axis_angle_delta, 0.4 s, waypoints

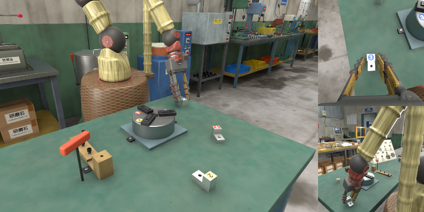R 285 278 42, 43 8 -90, 20 -98 0, 43. Camera 1087 -90 388, -87 28 -41, 30 96 2

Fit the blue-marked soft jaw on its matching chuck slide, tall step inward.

position: 0.0 -0.1 -1.1
